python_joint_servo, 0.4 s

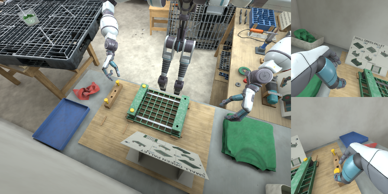R joints -32 68 8 124 14 -19 109, 482 -380 918, 36 65 -67, 87 -50 -1, 23, tips 21 28 154, 22 88 155, 9 54 93. L joints 52 93 -77 121 4 -15 137, 543 414 992, 32 -63 -71, -89 -46 1, 60, tips 21 -18 153, 30 -98 155, 6 -99 155. Torso joints 556. Base. Camera 1027 136 1726, -48 -23 -85, -37 93 -5
right.servo_j([-0.566, 1.182, 0.136, 2.156, 0.237, -0.331, 1.905])
right.gripper.move(0.023)
right.move_thumb(0.021, 0.028, 0.154)
right.move_index(0.022, 0.088, 0.155)
right.move_middle(0.009, 0.054, 0.093)
left.servo_j([0.915, 1.620, -1.344, 2.114, 0.072, -0.270, 2.393])
left.gripper.move(0.060)
left.move_thumb(0.021, -0.018, 0.153)
left.move_index(0.030, -0.098, 0.155)
left.move_middle(0.006, -0.099, 0.155)
torso.move(0.556)
base.move(0.000, 0.000, 0.000)

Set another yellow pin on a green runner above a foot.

right.servo_j([-0.561, 1.167, 0.133, 2.149, 0.232, -0.333, 1.903])
left.servo_j([0.915, 1.620, -1.343, 2.114, 0.073, -0.271, 2.392])
left.gripper.move(0.061)
left.move_thumb(0.021, -0.017, 0.153)
left.move_index(0.030, -0.097, 0.155)
